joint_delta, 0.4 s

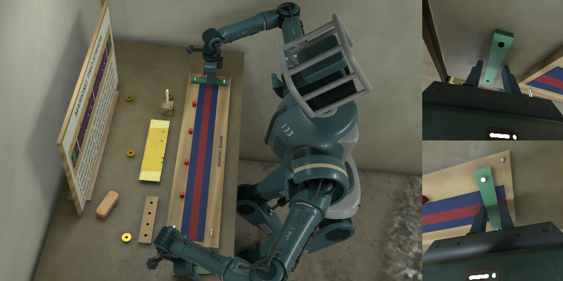R joints 107 93 -115 116 -94 83 -152, 334 -439 835, 0 0 -100, -8 -100 0, 25. L joints 93 64 -108 98 103 -93 36, 375 353 820, -38 -3 -93, 7 -100 0, 40. Torso joints 315. Base. Camera 398 1006 2262, -4 -62 -78, -100 0 5

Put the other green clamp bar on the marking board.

R500500501500500501500476 L501499499502497499504460 B500500500
